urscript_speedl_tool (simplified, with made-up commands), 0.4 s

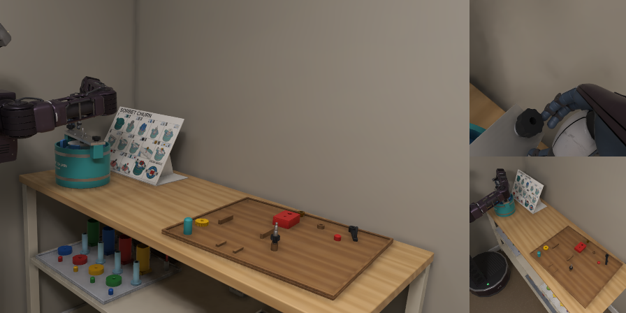R -643 339 1855, 0 100 0, -76 0 65, 34, tips 13 16 104, 20 63 105, 5 62 105, -8 34 55, -18 33 50. Base. Camera 547, 2 22 97, 100 -7 0

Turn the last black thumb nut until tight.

speedl(in_tool([0.081, 0.013, 0.000, 0.00, 0.00, 0.00]), a=5)
rq_move(148)
set_thumb([0.000, 0.000, 0.000])
set_index([0.000, 0.000, 0.000])
set_middle([-0.002, -0.001, -0.002])
set_ring([0.000, 0.000, 0.000])
set_little([0.000, 0.000, 0.000])
set_base([0.000, 0.000, -0.002])
